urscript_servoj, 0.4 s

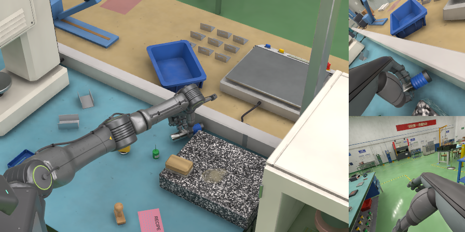R joints 17 62 137 17 -100 118, 598 -506 322, 76 11 -64, 25 -96 14, 114, tips 18 -13 147, 25 124 148, 5 125 149, -15 125 145, -33 123 122. L joints 35 59 34 22 -87 85, 534 884 33, 9 -17 -98, 48 -85 20, 25, tips 18 -32 148, 28 -76 149, 7 -74 149, -11 -48 71, -25 -47 64. Torso joints 774. Camera 476 -764 1629, 1 74 -68, 100 -1 -1
servoj([0.3044, 1.0905, 2.3867, 0.3015, -1.7499, 2.0579]) # right
rq_move(0) # right
set_thumb([0.018, -0.013, 0.147]) # right
set_index([0.025, 0.124, 0.148]) # right
set_middle([0.005, 0.125, 0.149]) # right
set_ring([-0.015, 0.125, 0.145]) # right
set_little([-0.033, 0.123, 0.122]) # right
servoj([0.6172, 1.0230, 0.5970, 0.3841, -1.5158, 1.4828]) # left
rq_move(199) # left
set_thumb([0.018, -0.032, 0.148]) # left
set_index([0.028, -0.076, 0.149]) # left
set_middle([0.007, -0.074, 0.149]) # left
set_ring([-0.011, -0.048, 0.071]) # left
set_little([-0.025, -0.047, 0.064]) # left
set_torso([0.774])

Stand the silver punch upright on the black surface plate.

servoj([0.3023, 1.0912, 2.3850, 0.3016, -1.7466, 2.0588]) # right
servoj([0.5440, 1.0878, 0.7964, 0.4704, -1.6516, 1.5286]) # left
rq_move(232) # left
set_thumb([0.021, -0.059, 0.139]) # left
set_index([0.026, -0.061, 0.144]) # left
set_middle([0.006, -0.061, 0.143]) # left
set_ring([-0.012, -0.049, 0.068]) # left
set_little([-0.025, -0.048, 0.062]) # left
